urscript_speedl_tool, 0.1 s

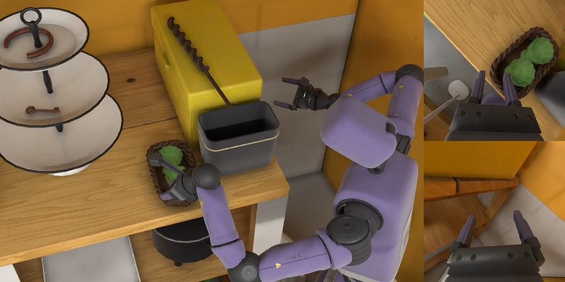R 229 1189 1354, -85 18 50, 34 -54 77, 68. L -94 1107 893, -51 76 40, 51 -11 85, 32. Camera 1200, 1 72 69, 100 -1 0

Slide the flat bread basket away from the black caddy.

speedl(in_tool([0.000, 0.000, 0.000, 0.00, 0.00, 0.00]), a=5) # right
rq_move(0) # right
speedl(in_tool([-0.017, -0.004, 0.037, 0.00, 0.00, 0.00]), a=5) # left
rq_move(135) # left
